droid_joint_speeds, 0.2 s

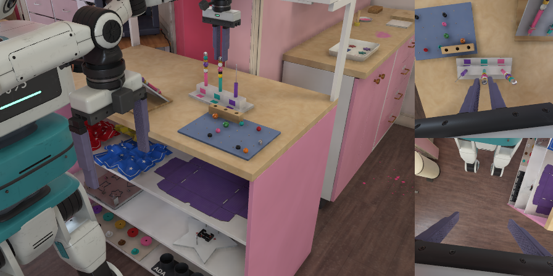R joints 113 7 -87 92 -67 94 -93, 371 37 235, 0 0 -100, 0 100 0, 128. L joints 61 112 -61 61 -82 97 -141, 150 767 180, 0 0 -100, -100 5 0, 21. Torso joints 377. Base. Camera 853 -380 665, -47 71 -52, 84 55 -1

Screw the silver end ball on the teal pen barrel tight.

[0.00, 0.00, 0.00, 0.00, 0.00, 0.00, 0.00, 0.00, 0.00, 0.02, -0.02, 0.04, 0.01, -0.03, 0.21, 0.79, 0.000, 0.000, 0.000, 0.00]
